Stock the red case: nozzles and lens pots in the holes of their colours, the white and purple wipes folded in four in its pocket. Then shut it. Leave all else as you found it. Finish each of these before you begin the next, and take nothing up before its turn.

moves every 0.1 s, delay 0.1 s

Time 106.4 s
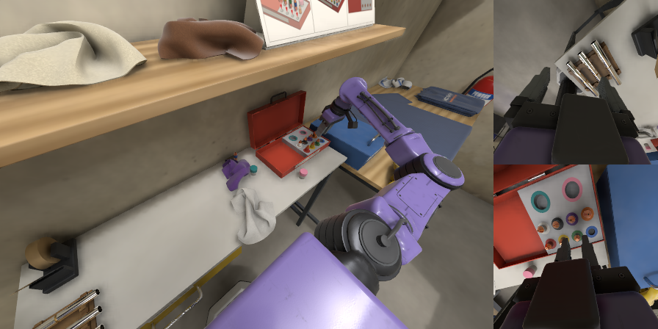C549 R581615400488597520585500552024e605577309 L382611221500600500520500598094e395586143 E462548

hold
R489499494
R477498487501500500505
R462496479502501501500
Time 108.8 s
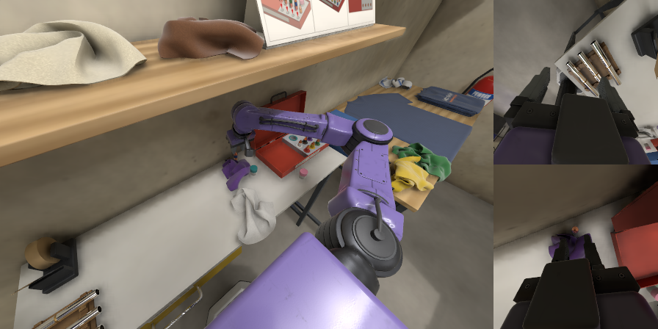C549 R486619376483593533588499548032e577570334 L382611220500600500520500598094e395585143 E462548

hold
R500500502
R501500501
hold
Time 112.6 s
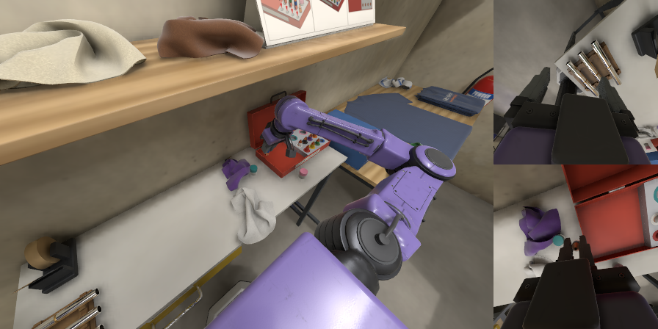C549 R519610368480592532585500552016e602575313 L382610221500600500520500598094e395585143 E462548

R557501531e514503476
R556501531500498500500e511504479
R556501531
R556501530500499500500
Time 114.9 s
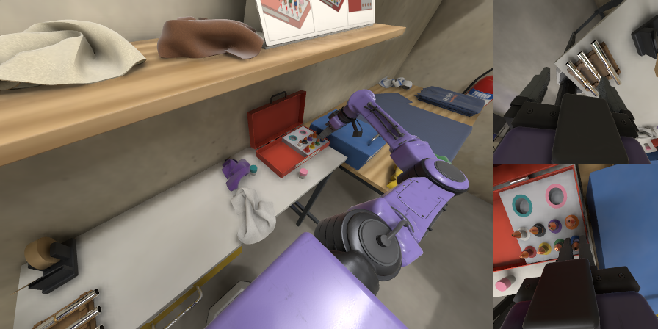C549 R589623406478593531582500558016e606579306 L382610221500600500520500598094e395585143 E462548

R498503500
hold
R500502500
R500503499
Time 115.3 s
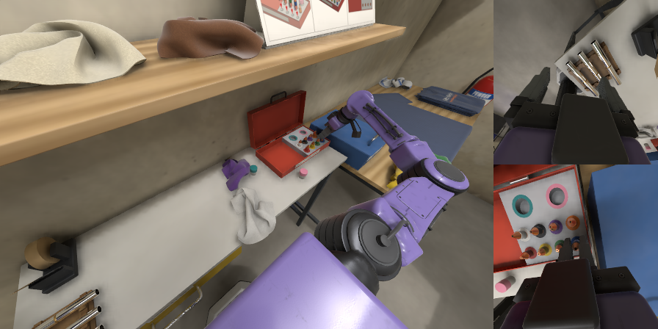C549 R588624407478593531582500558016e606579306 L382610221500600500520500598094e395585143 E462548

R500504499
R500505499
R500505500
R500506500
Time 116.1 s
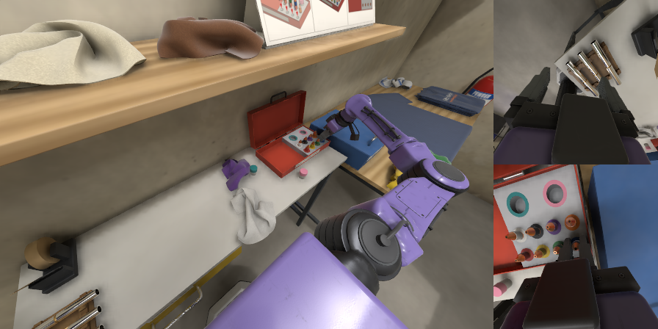C549 R588628407478593531582500558016e606579306 L382610221500600500520500598094e395585143 E462548

hold
R500502500
R500500500
hold
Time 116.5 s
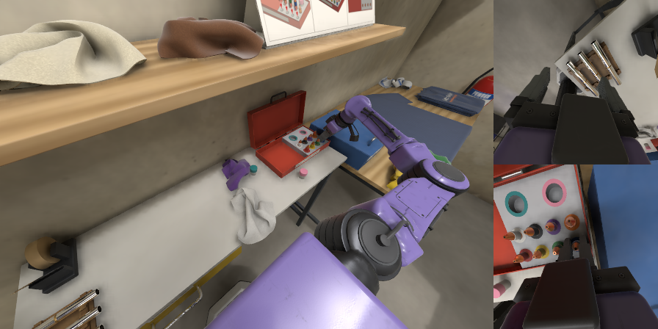C549 R588628407478592531582500558016e607579306 L382610221500600500520500598094e395585143 E462548

hold
hold
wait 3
R500500500500500500515
R500500500500500500506
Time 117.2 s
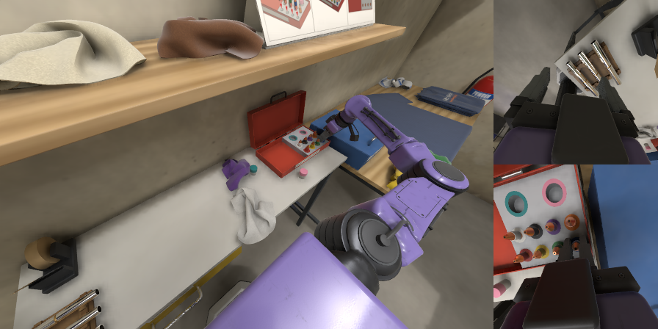C549 R588628406478593531582500558019e606579306 L382610221500600500520500598094e395585143 E462548

hold
R500496500
R500491500
R500483500
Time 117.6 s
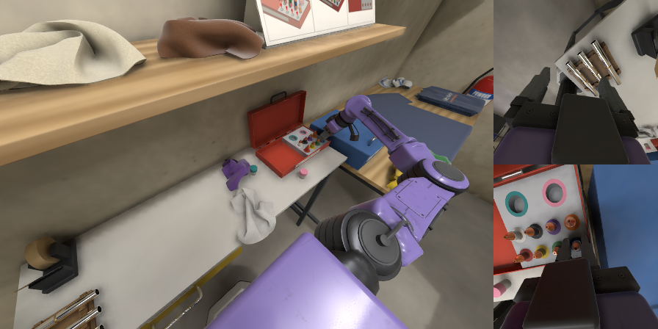C549 R588628406478593531582500558022e606579306 L382610221500600500520500598094e395585143 E462548

R500477500
R500470500
R500468500
R500476500
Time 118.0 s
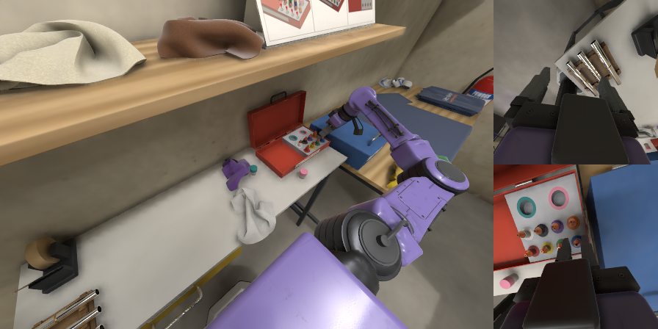C549 R588619406478593531582500558022e606579306 L382610221500600500520500598094e395585143 E462548

R499488500
hold
hold
hold
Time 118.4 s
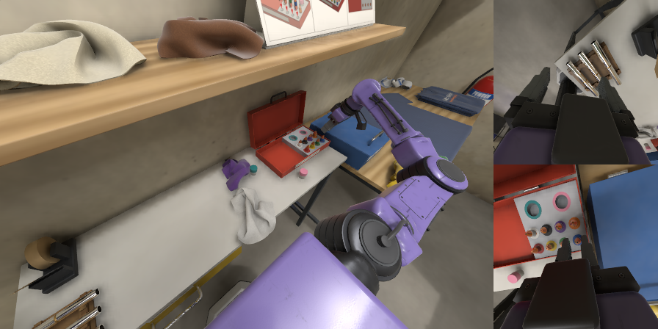C549 R588615406478593531582500558022e606578307 L382610221500600500520500598094e395585143 E462548

R494499490499500500505
R488498478499501500515
R479497464499502499500
R474496455499503499510
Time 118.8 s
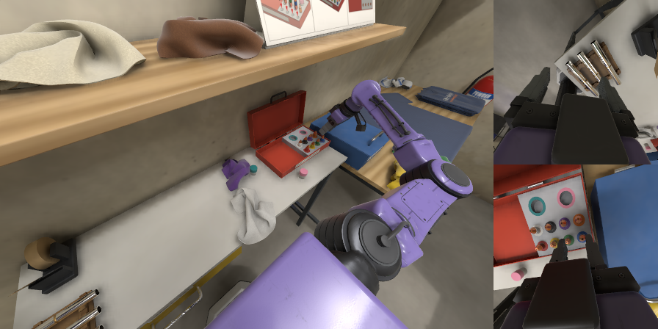C549 R585614402478593530582500557037e607579305 L382610220500600500520500598094e395585143 E462548

R470497449498503499500
R469500447497503499503
R469504447497503499500
R468506448497503499500
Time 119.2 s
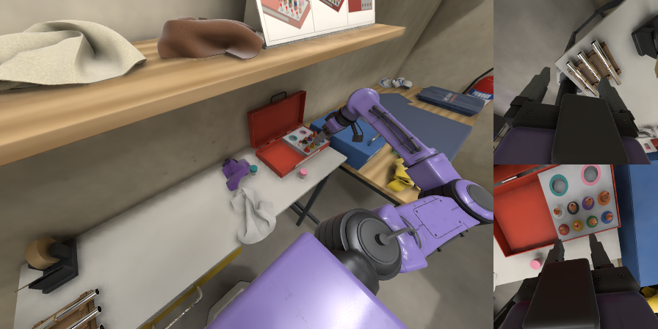C549 R575614384482594530584500554050e612581293 L382610221500600500520500598094e395585143 E462548

R468510448497503500500
R468512449497503500500
R470514452498503500500
R473513457498502500505e502502477
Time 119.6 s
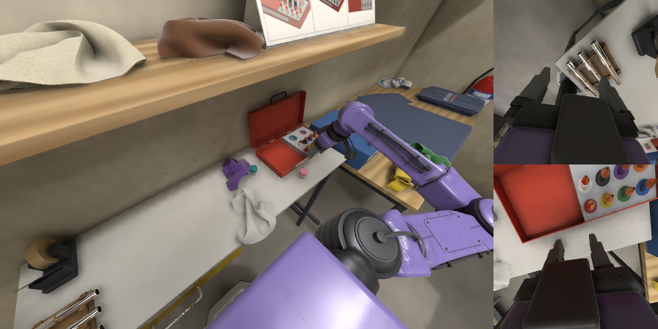C549 R564617366484595528586500550050e615582281 L382610221500600500520500598094e395585143 E462548

R479511466498501500500e501503483
R485508476498501500497
R491505487
hold
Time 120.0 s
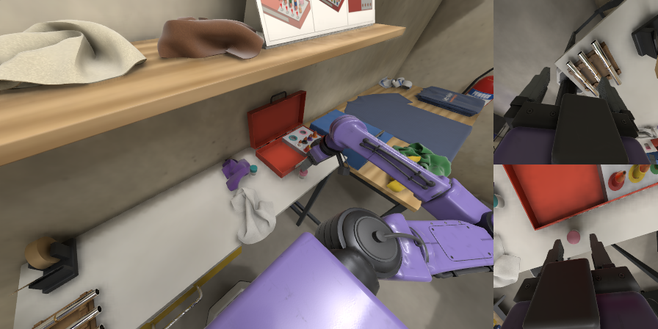C549 R557621355485595527588500548052e616582274 L382610221500600500520500598094e395585143 E462548

hold
hold
hold
R499504501500500500503
R498509503500500500493
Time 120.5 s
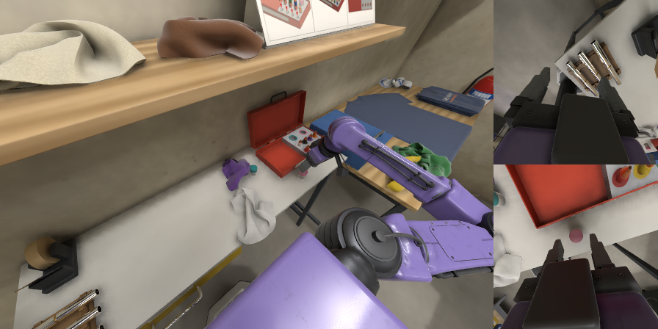C549 R557621354485595527588500548052e616582274 L382610221500600500520500598094e395585143 E462548

R496516504
R496520505500500500496
R496521504
R498520502
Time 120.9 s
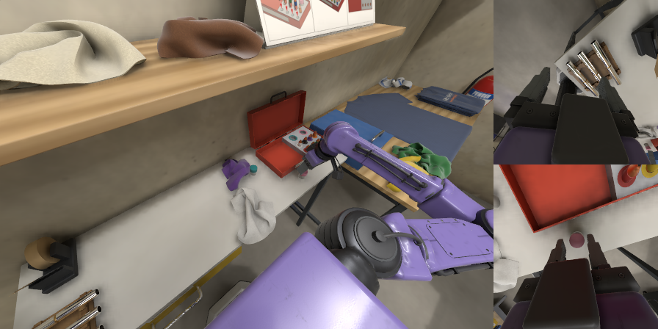C549 R555627355485595527588500548043e616582275 L382610221500600500520500598094e395585143 E462548

R499515501
R500511500
R500506500
hold
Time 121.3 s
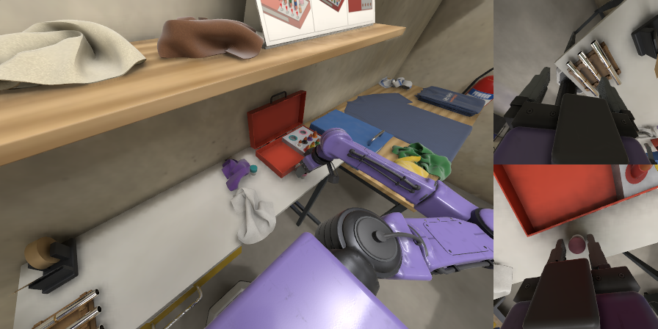C549 R555632356485595527588500548043e615583276 L382610221500600500520500598094e395585143 E462548

hold
hold
R500500500500500500460
R500500500500500500460
R500500500500500500465
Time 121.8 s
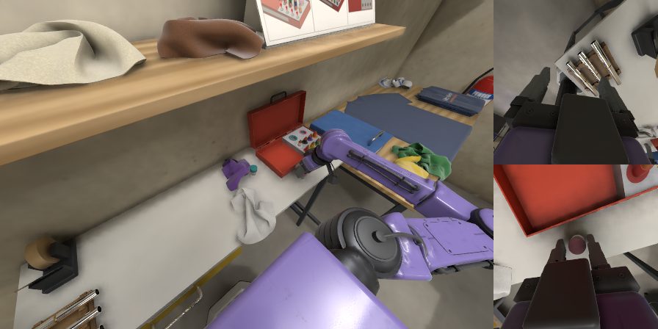C549 R555633356485595527588500548035e615583275 L382610221500600500520500598094e395585143 E462548

hold
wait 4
R502488498
R503475496
R506458497
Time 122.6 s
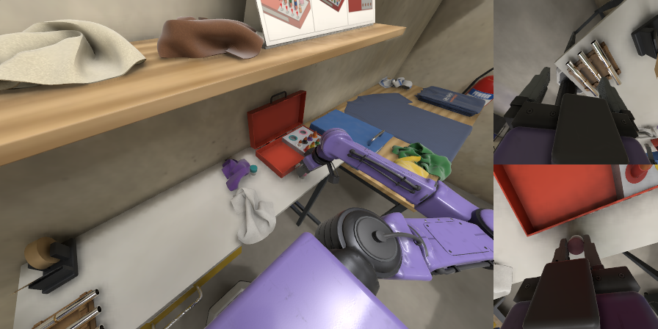C549 R555631355485595527588500548030e615583275 L382610220500600500520500598094e395585143 E462548

R507450502e501493504
R511453519e499493519
R512465537
R514479553
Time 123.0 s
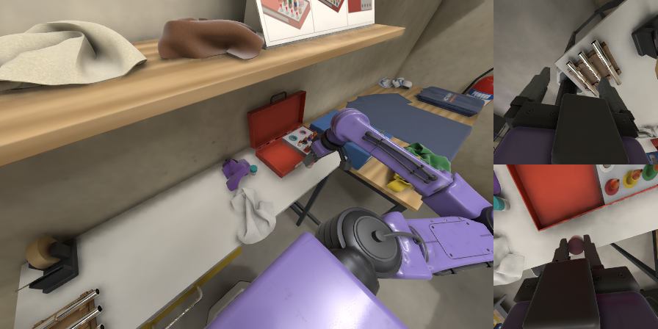C549 R558615358485595527588500548030e616581277 L382611221500600500520500598094e395586144 E462548

R514488560
R514493561
R513495561
R512497562
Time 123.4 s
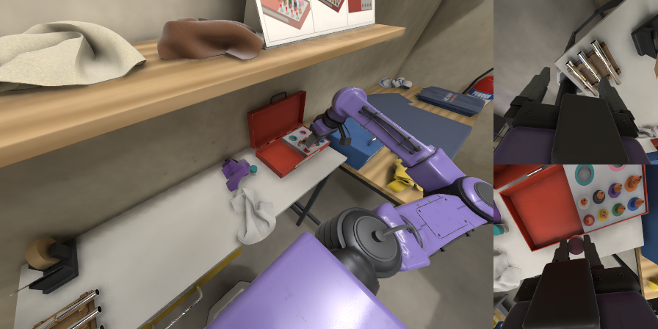C549 R563610379485595526587501549030e613578292 L382611221500600500520500598094e395586143 E462548

R511498563
R510501563
R510502563
R509503563502501499500
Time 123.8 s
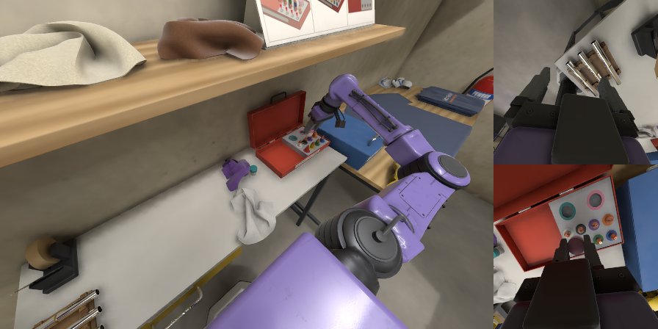C549 R567610401484595525587502549030e605575308 L382611221500600500520500598094e395586143 E462548

R509506560
R507518547
R505530531
R503533515
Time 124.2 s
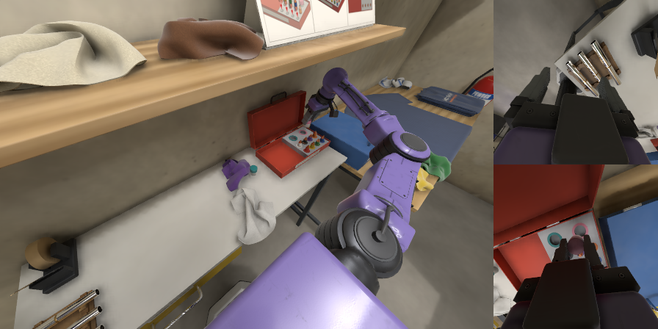C549 R569614420485595526588501548030e593572323 L382611220500600500520500598094e396586143 E462548

R502527506
R501516501
hold
hold
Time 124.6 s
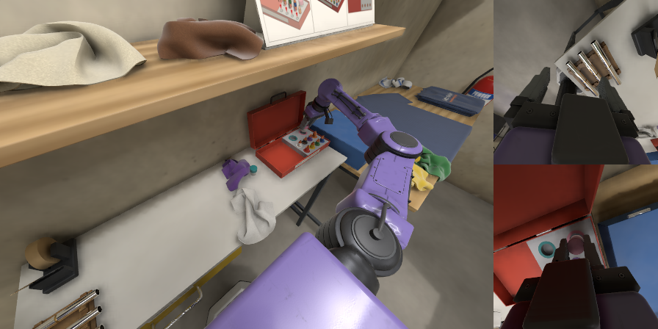C549 R570623423485595527588500548030e591573325 L382611221500600500520500598094e395586143 E462548

R500500500
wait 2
R500501500
R499502500
R498503500
R499503500
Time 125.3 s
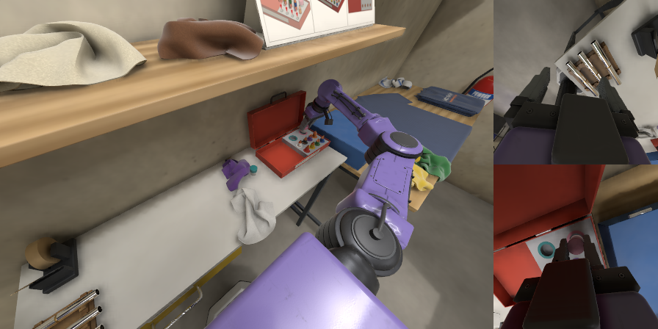C549 R570623423485595527588500548030e591573325 L382611221500600500520500598094e395586143 E462548

R499503500
R500503500
R500504500
R500505500
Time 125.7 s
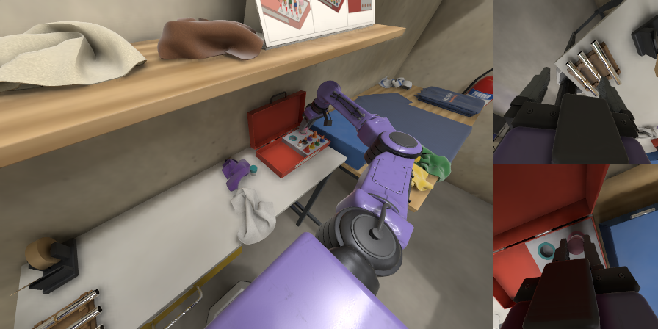C549 R569624423485595527588500548030e591573325 L382611221500600500520500598094e395586143 E462548

R500506500
R500506500
R500506500
R500506499
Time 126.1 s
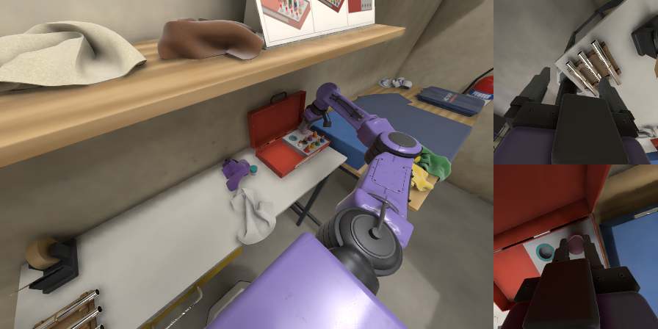C549 R569626423485595527588500548030e591574325 L382611221500600500520500598094e395586143 E462548

R500506500
R500505500
R500504500
hold
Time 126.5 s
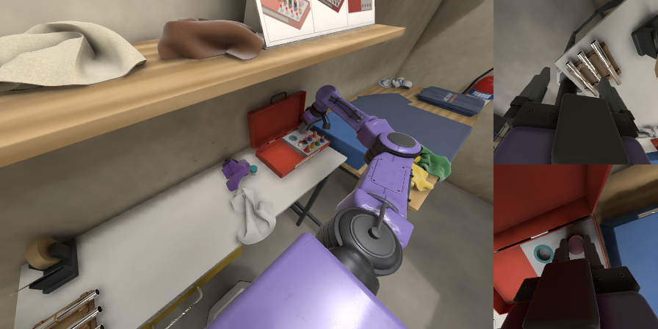C549 R569629423485595527588500548030e591574325 L382611221500600500520500598094e395586143 E462548

hold
hold
hold
R500500500500500500514
R500500500500500500510
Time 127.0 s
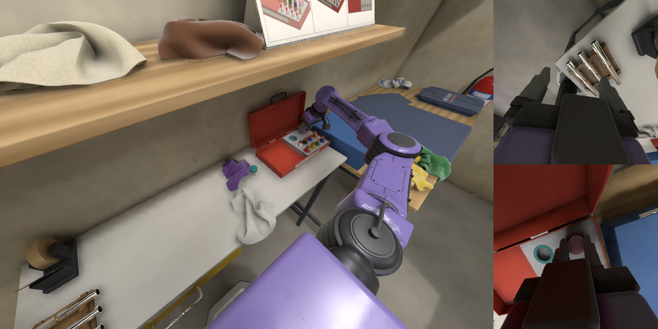C549 R569629423485595527588500548030e591574325 L382611221500600500520500598094e395586143 E462548

hold
hold
R500499500
R500495500
R500491500
